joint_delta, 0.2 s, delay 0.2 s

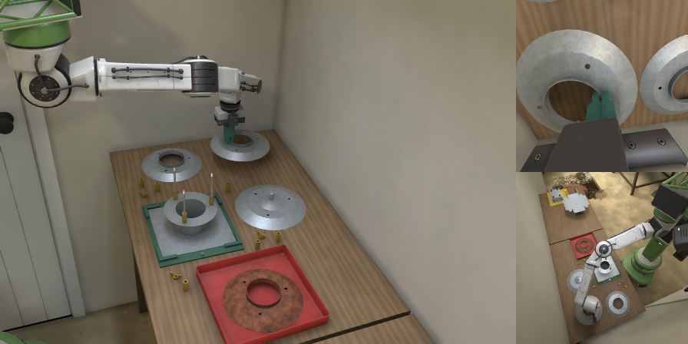R joints 23 86 -120 57 -76 63 -41, 922 67 95, 0 0 -100, -95 31 0, 3. Torso joints 558. Base. Camera 5 -1141 1044, 54 61 -58, 78 -63 6

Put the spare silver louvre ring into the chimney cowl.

R581607536663512542560497 T501
